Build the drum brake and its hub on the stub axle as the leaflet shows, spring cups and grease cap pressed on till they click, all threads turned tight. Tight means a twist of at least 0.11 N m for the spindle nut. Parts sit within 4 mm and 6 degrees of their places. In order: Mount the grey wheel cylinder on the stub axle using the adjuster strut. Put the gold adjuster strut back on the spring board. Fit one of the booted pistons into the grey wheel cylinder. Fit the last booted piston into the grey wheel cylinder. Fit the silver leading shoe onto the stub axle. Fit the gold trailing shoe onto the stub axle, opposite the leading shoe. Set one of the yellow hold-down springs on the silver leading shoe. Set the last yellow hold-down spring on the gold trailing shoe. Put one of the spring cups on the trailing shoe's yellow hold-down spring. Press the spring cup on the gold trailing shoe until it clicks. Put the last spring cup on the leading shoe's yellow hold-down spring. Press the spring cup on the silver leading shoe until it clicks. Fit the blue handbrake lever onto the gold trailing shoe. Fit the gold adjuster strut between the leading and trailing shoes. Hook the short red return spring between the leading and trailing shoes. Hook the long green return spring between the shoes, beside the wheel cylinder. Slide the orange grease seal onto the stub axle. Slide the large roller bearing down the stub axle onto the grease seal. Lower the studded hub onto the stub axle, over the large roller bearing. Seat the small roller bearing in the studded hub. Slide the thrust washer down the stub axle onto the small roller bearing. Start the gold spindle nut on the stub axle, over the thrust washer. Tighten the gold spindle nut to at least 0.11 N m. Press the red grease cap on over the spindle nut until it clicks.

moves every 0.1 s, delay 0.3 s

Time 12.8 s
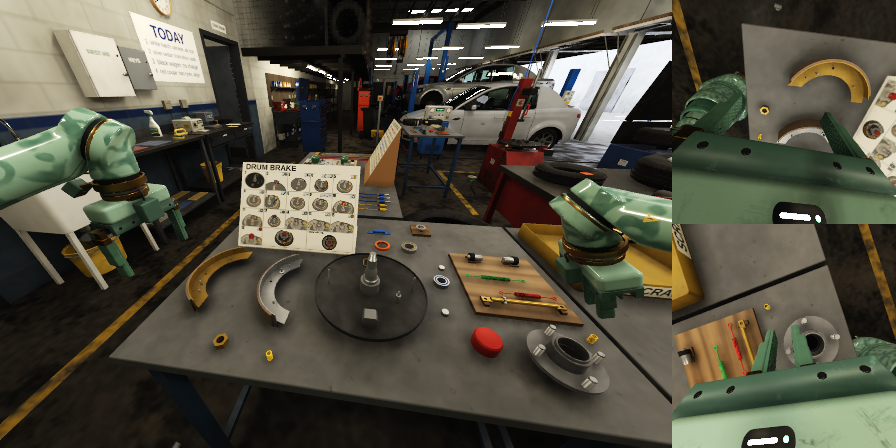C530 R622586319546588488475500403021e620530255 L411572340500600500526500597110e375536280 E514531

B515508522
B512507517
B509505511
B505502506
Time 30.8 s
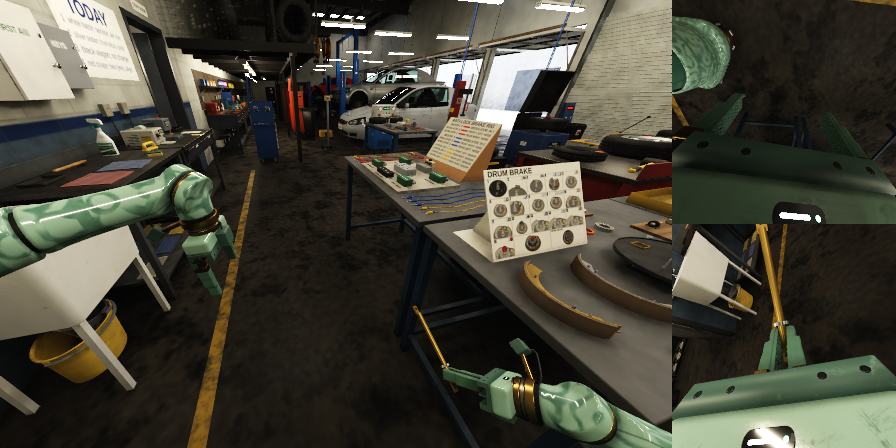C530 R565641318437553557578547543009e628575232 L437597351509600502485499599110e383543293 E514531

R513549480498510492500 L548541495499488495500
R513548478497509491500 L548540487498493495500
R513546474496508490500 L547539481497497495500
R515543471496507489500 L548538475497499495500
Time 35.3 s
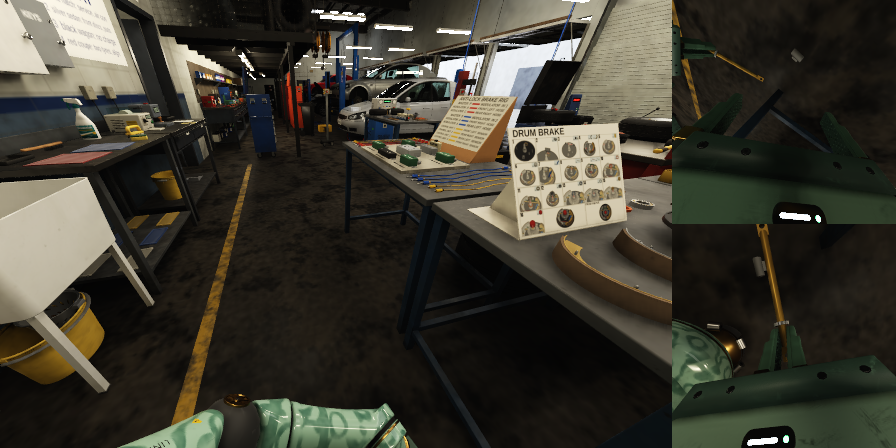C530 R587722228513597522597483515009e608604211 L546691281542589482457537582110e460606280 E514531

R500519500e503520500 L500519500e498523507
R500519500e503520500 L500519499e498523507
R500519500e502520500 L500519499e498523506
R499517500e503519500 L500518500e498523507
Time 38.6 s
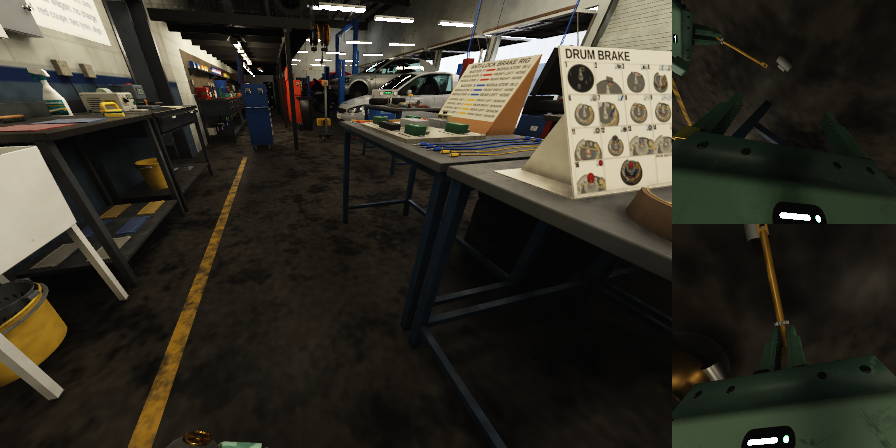C530 R580729200513597518597484516009e597608189 L540686259542589482457537582110e450610270 E514531

R497509494498500500500
hold
R500500499
hold
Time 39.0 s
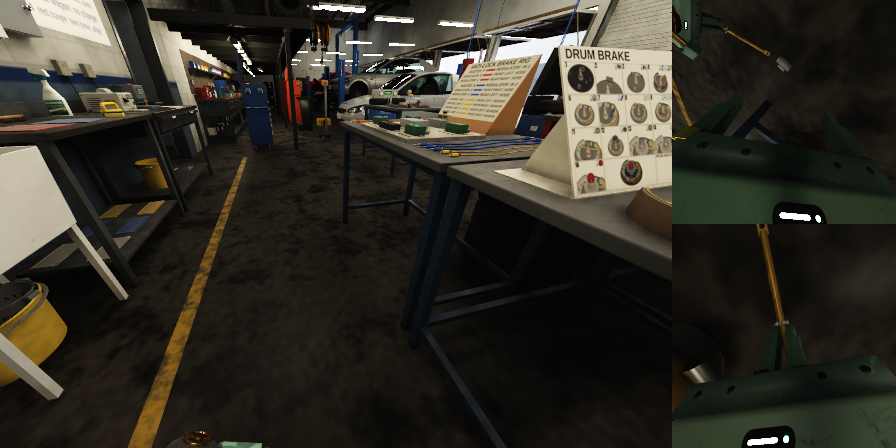C530 R578738195514598514597484519009e586614189 L541686259542589482457537582110e450610270 E514531

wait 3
R500500501
R500501501
hold
hold
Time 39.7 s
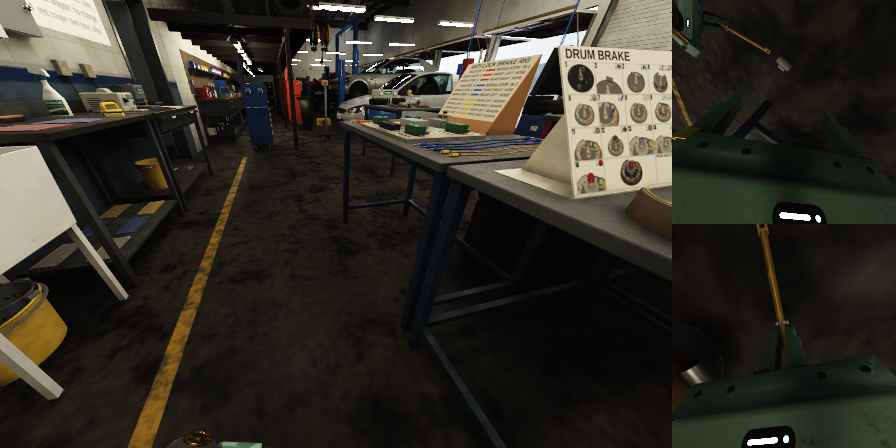C530 R578739194514598512597484519009e584614190 L541686259542589482457537582110e450610270 E514531

hold
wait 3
L493508500495491501500
L486516500490481502500
L483520500488477503500
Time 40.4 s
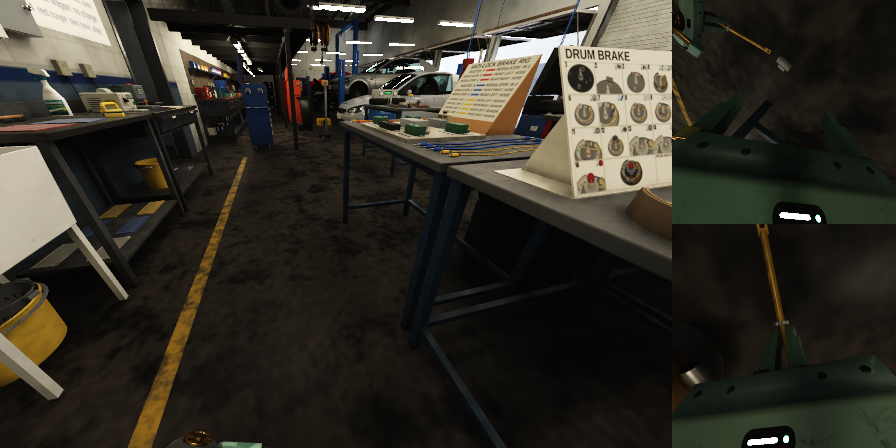C530 R578739194514598512597484519009e584615190 L541686259542589482457537582110e450610270 E514531

L484519500488477503500
L484519500489477503500
L484519500489477502500
L484519500489477502500
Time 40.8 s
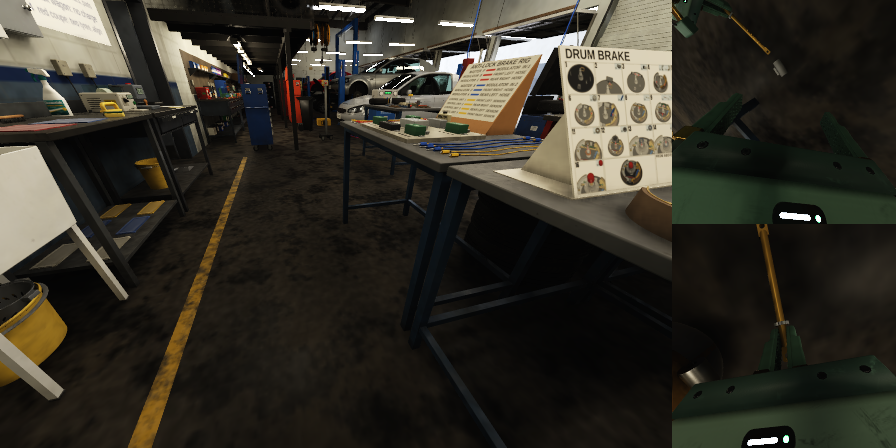C530 R578739194514598512597484519009e584615190 L535692260544588481435546561110e446613265 E514531

L484519500489477503500
L484519501488477503500
L484519501489478502500
L483519500489478503500
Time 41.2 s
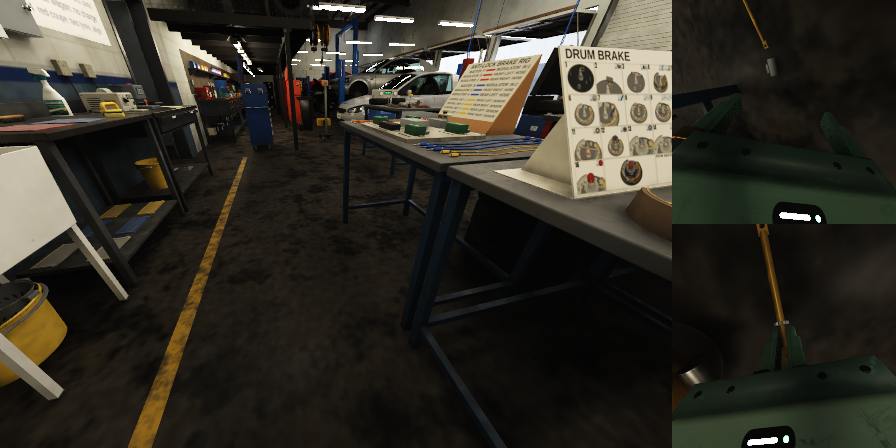C530 R578739194514598512597484519009e584615190 L528701260547586481418550526110e441616257 E514531

L484518500489478503500
L484519500488477503500
L485519500488477503500
L485519501489477503500
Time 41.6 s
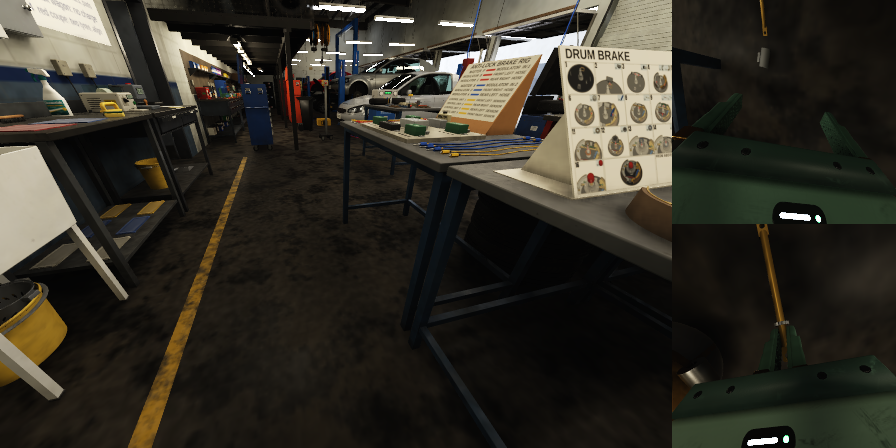C530 R578739194514598512597484519009e584615190 L521710260549585482413548487110e440618251 E514531

L484519501490478503500
L488514501492483502500
L492509500495490501500
L496504500498495501500
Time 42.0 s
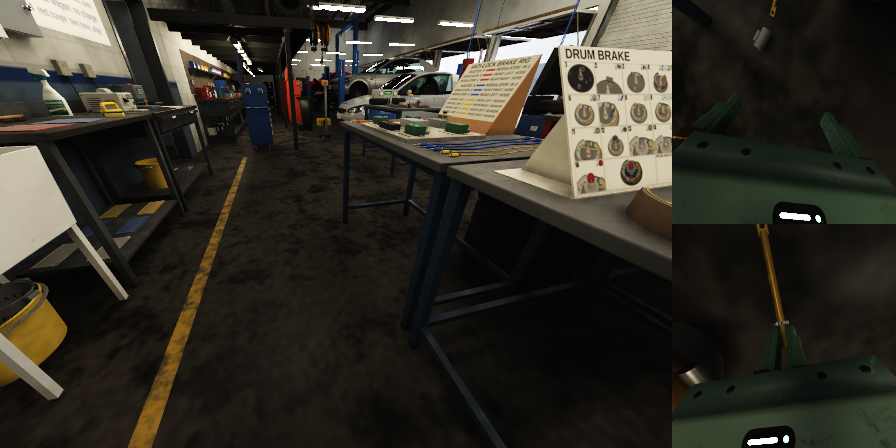C530 R578739194514598512597484519009e584615190 L514719260552584484423538449110e441619246 E514531

hold
L500500500500500500500
hold
hold
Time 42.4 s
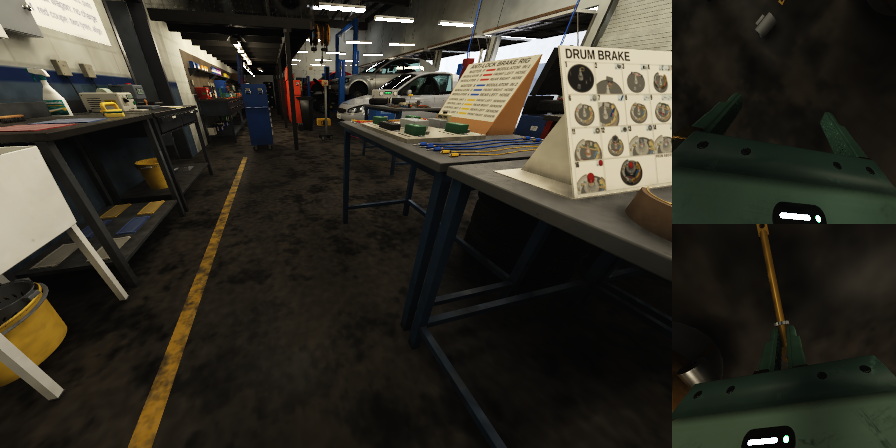C530 R578739194514598512597484519009e584615190 L511722260552584486430533436110e443620244 E514531

L500499500
hold
hold
R500502504501500500500
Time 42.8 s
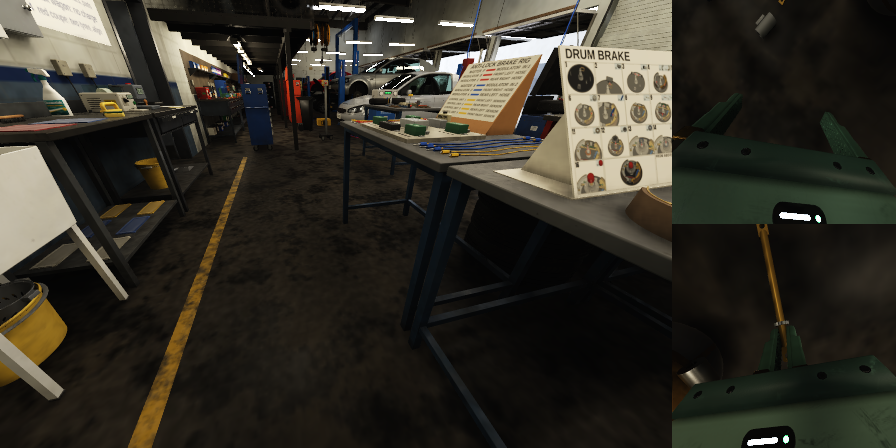C530 R578739194514598512597484519009e584615190 L511722260552584486430533436110e443620244 E514531

R500504507502499500500
R500505508
R500505509
R501505509502500500500
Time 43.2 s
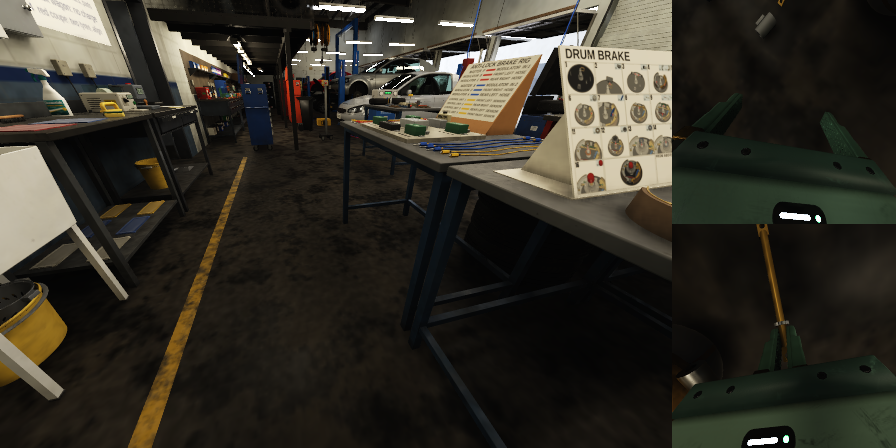C530 R578740195514598513597484519009e583615190 L511722260552584486430533436110e443620244 E514531

R501505508
R500503507
R499501506
R498500505
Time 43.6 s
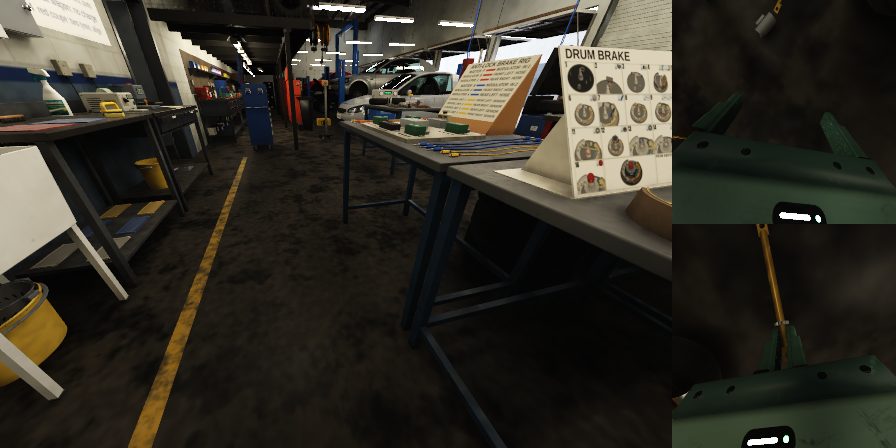C530 R578743199514598515597484519009e578617193 L511722260552584486430533436110e443620244 E514531

R499500505
R500500504
R500501504
R500501504
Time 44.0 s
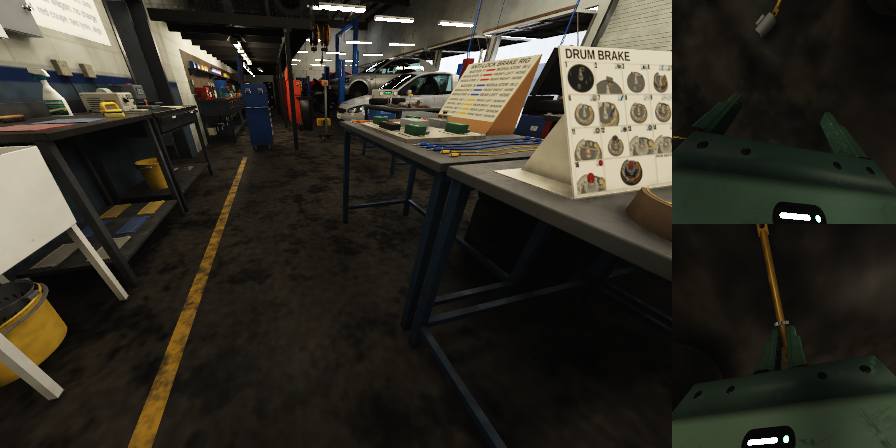C530 R578744202514598515597484519009e576618194 L511722260552584486430533436110e443620244 E514531

R499500504
R499500504
R499501504
R500501505
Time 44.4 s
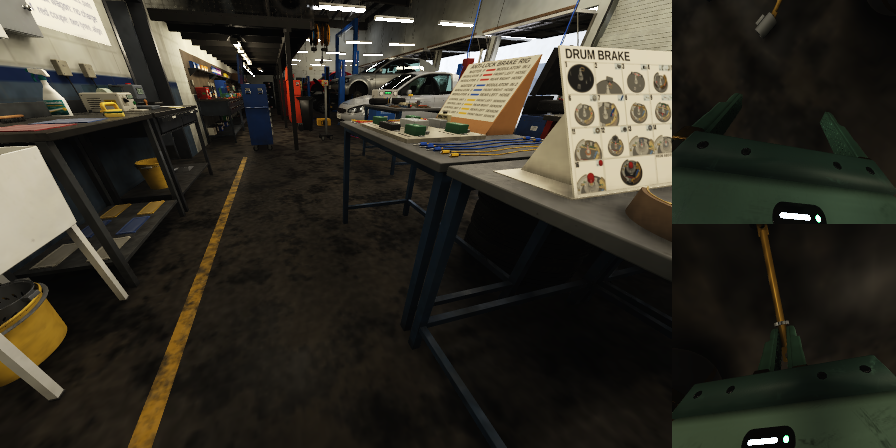C530 R578744203514598515597484519009e574618195 L511722260552584486430533436110e443620244 E514531

R500500505
R499500505
R499500505
R499499504
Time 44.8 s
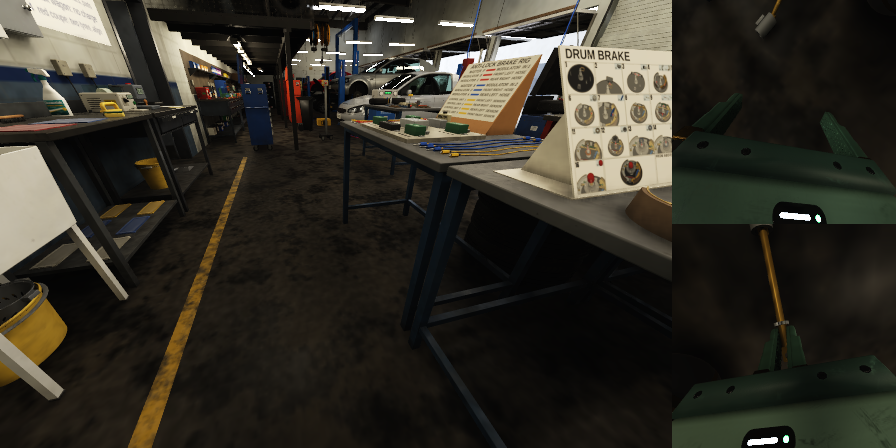C530 R577745205513598516597484519009e573619197 L511722260552584486430533436110e443620244 E514531

hold
hold
hold
hold
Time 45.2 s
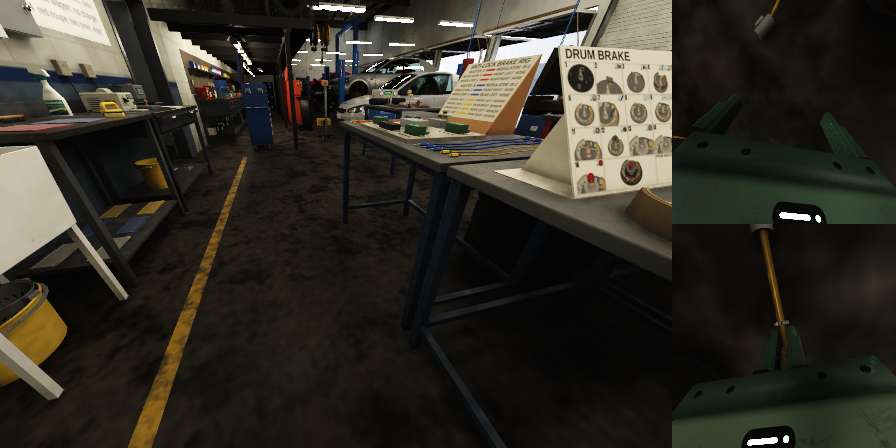C530 R577745207514598515597484519009e573619198 L511722260552584486430533436110e443620244 E514531

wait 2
R500499503503500500500
R499498505505500501500
R499497506505500501500
R499497505505500501500
R499497505505500501500
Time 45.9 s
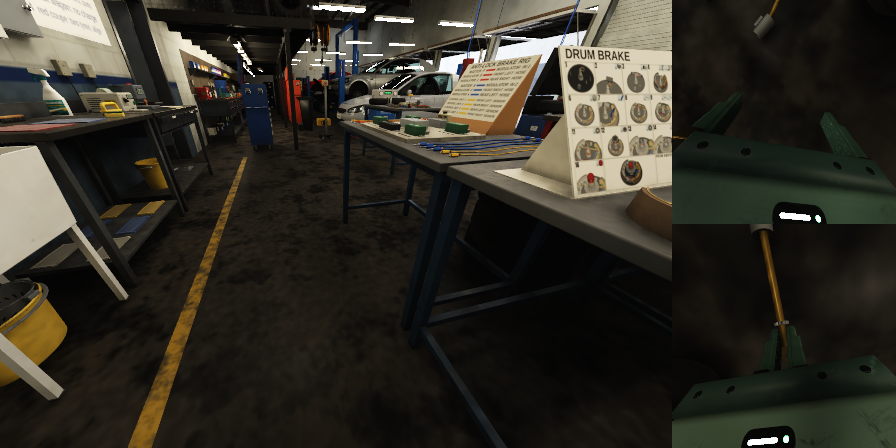C530 R577745208513598518597483519009e572619198 L511722260552584486430533436110e443620244 E514531

R499498505505500500500
R499497506505500500500
R499497505505500501500
R500498503
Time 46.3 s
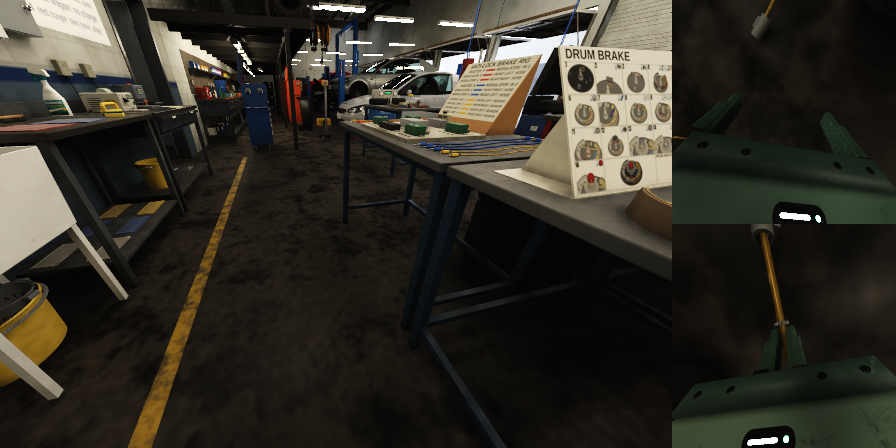C530 R577744210512596524597483518009e573619197 L511722260552584486430533436110e443620244 E514531

hold
hold
hold
hold
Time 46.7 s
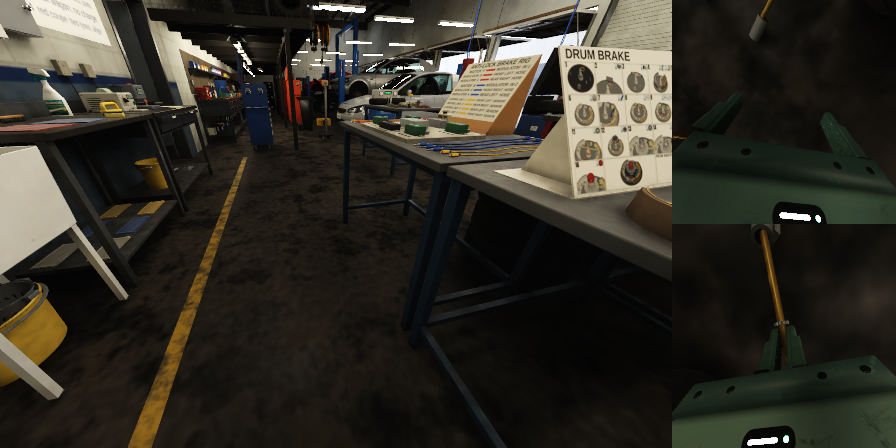C530 R576744212511595528597483517009e572619197 L511722260552584486430533436110e443620244 E514531

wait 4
R500498501
hold
hold
R500498500
hold
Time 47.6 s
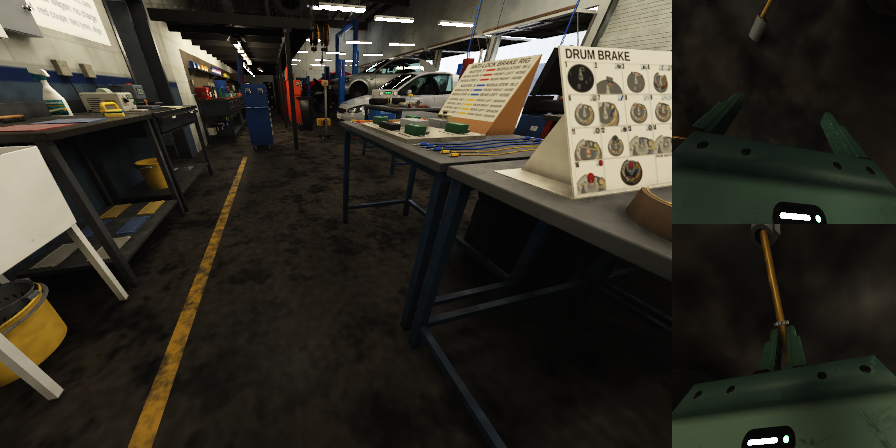C530 R576744212511595528597483517009e572619197 L511722260552584486430533436110e443620244 E514531

hold
R499499501
R499499504
R499499507
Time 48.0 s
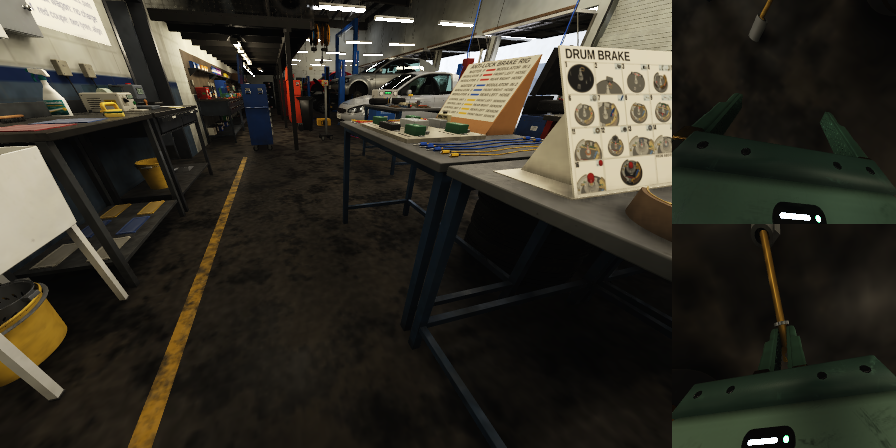C530 R576743212511595528597483517009e573619196 L511722260552584486430533436110e443620244 E514531

R499499508500499500500
R498499508499499500500
R499499508499500500500
R499500509499500499500
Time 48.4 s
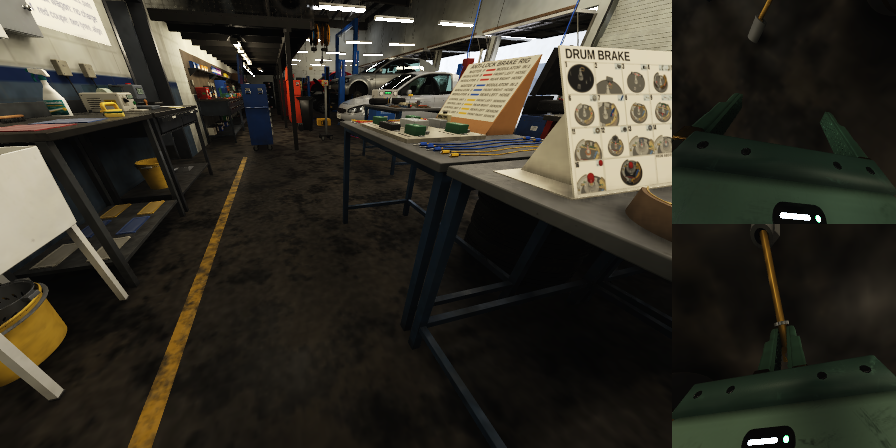C530 R576743214511595528597483517009e572619197 L511722260552584486430533436110e443620244 E514531

R498499509499500499500
R498499509499500500500
R499499508499500500500
R499499509499500500500
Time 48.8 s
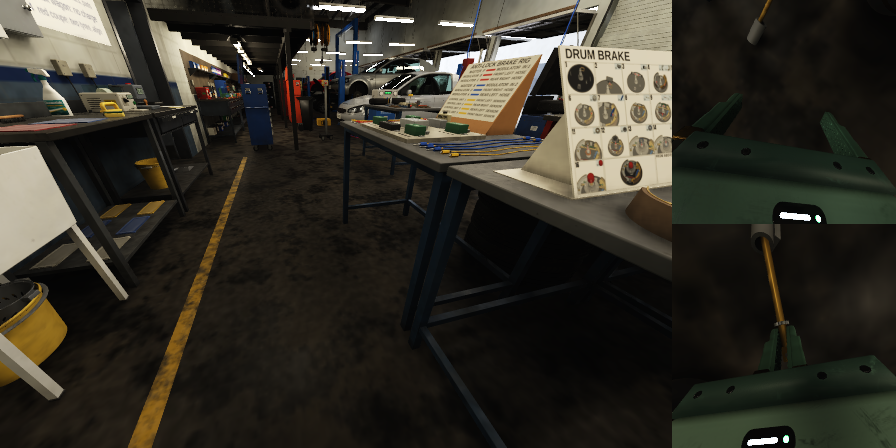C530 R576744217512596525597483518009e573619199 L511722260552584486430533436110e443620244 E514531

R499499509498500500500
R499499508
R500499505500500500500
hold
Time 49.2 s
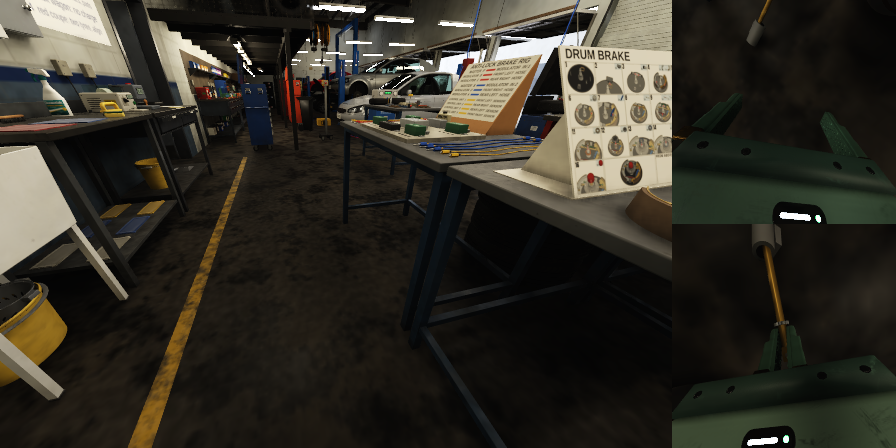C530 R575744221512597522597484518009e572619202 L511722260552584486430533436110e443620244 E514531

hold
hold
hold
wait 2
R500498504500500499500
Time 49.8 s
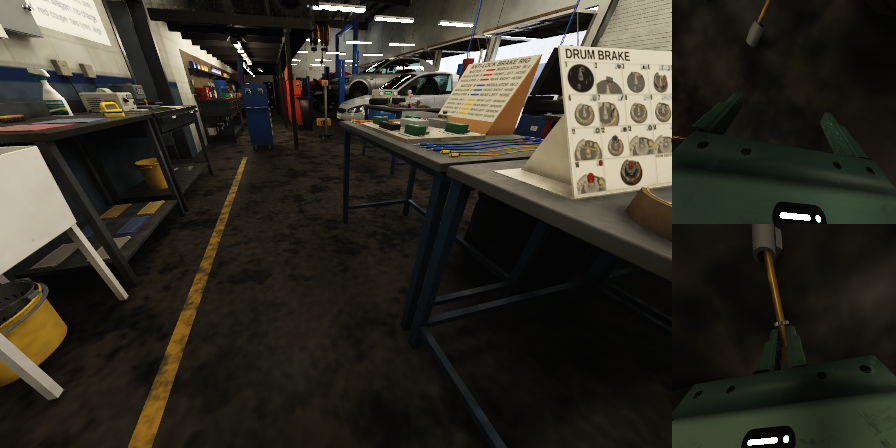C530 R575744222512597521597484518009e572619204 L511722260552584486430533436110e443620244 E514531

R499498507499500499500
R499499509498500500500
R499499509
R499498509499500499500
R498497509499500499500
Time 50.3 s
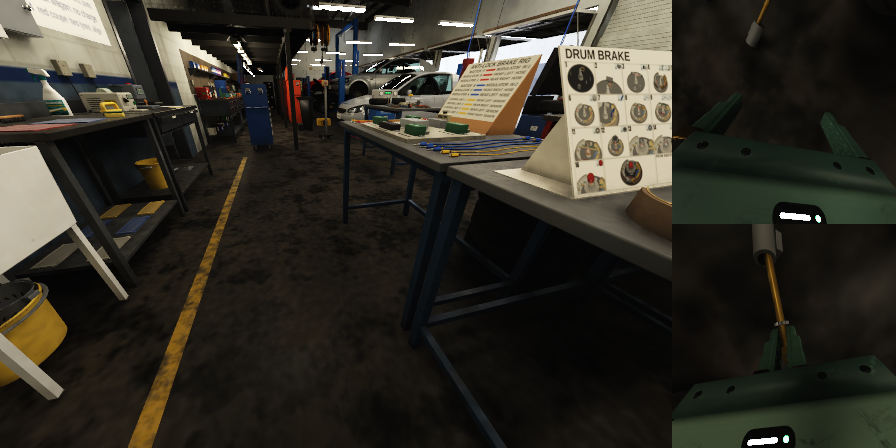C530 R575744224513597519597484519009e573619205 L511722260552584486430533436110e443620244 E514531

R498497511501500500500
R499497510504500501500
R498497511507500501500
R498496512510500502500
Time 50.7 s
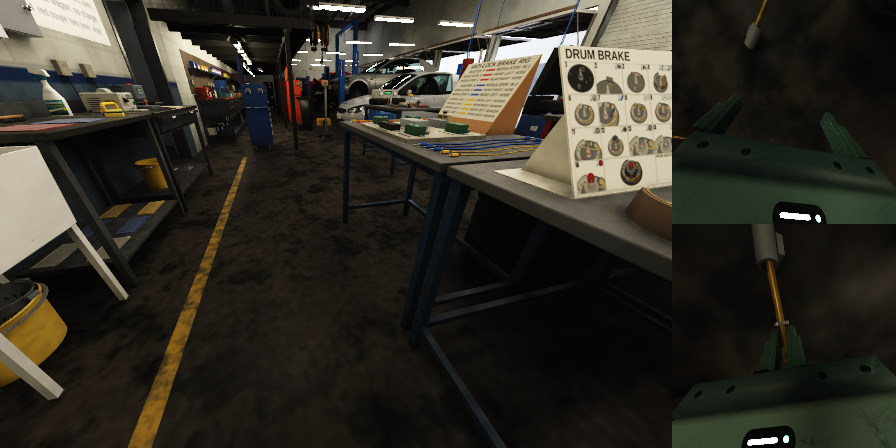C530 R574744228514598516597483519009e572619209 L511722260552584486430533436110e443620244 E514531

R497494512511500502500
R498493511512500501500
R498492512512500501500
R499491510511500502500
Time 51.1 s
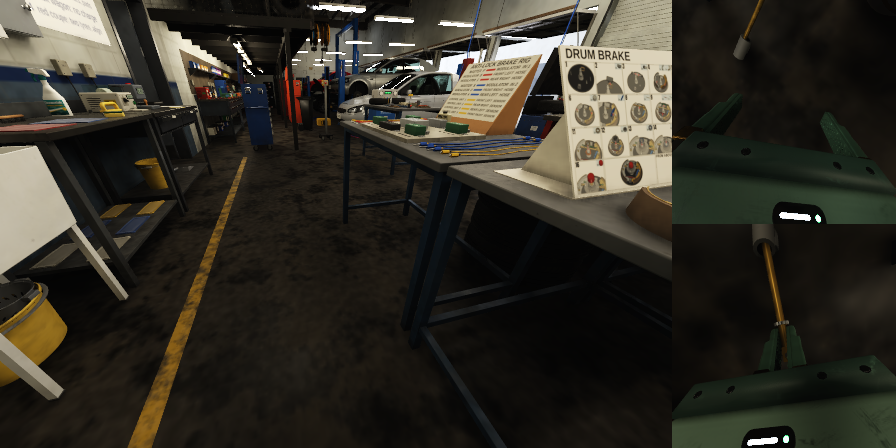C530 R573743233512596526597484518009e572619208 L511722260552584486430533436110e443620244 E514531

R499490510511500502500
R498489509511500501500
R498488510511500501500
R498487510511500502500
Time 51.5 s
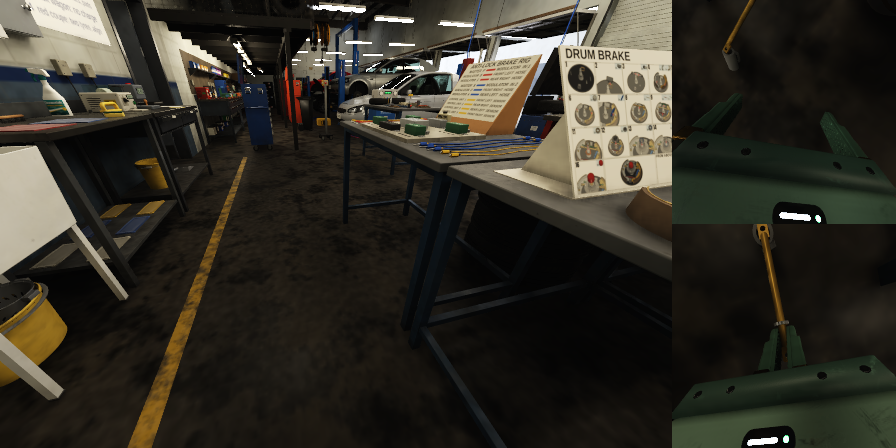C530 R573739238510591541597483515009e574619205 L511722260552584486430533436110e443620244 E514531

R499486509511500502500
R499486509511500502500
R499485508511500502500
R498484508511500501500
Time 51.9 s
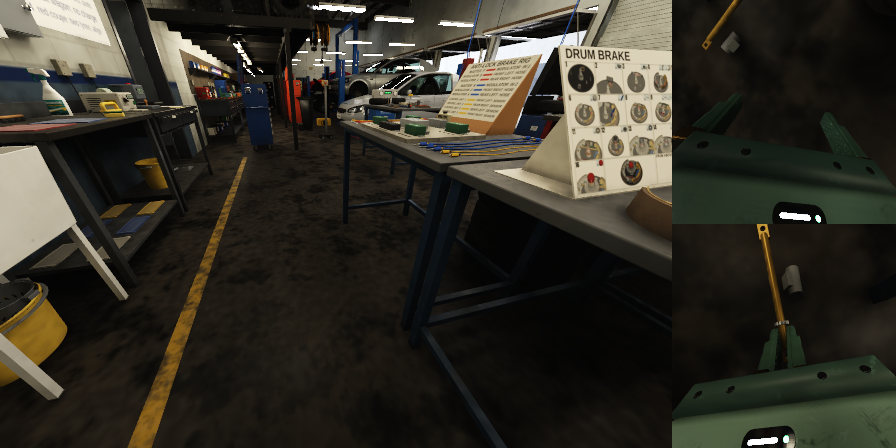C530 R572734242508583555598483512009e576618202 L511722260552584486430533436110e443620244 E514531

R498484509511500501500
R499486508510500501500
R500491505507500501500
hold
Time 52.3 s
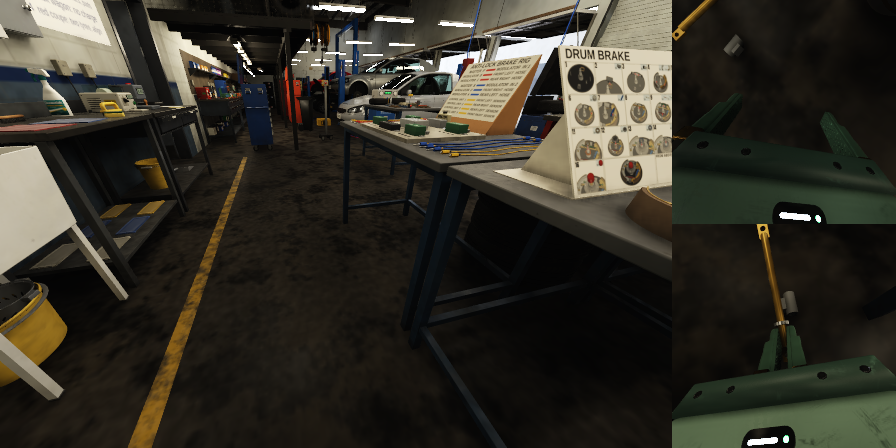C530 R571728246506573568598483509009e579617200 L511722260552584486430533436110e443620244 E514531

hold
hold
R500499500499500500500
hold
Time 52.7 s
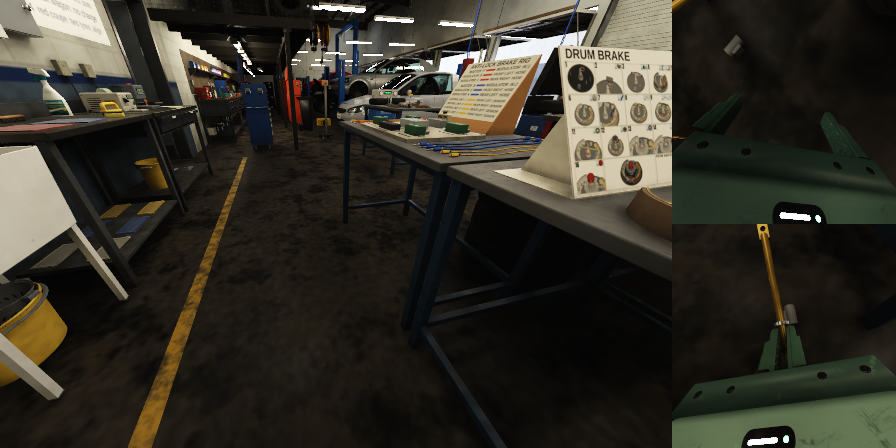C530 R571725248506568574598483508009e579617199 L511722260552584486430533436110e443620244 E514531

hold
hold
B501500500
B502501500
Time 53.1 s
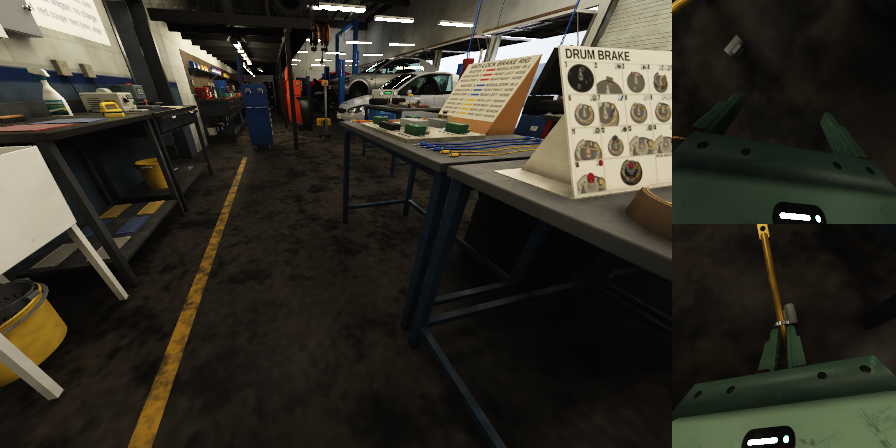C530 R571725248506568573598484508009e580617199 L511722260552584486430533436110e443620244 E514531

B505501500
B508501500
B510502500
B512502500
B514503500
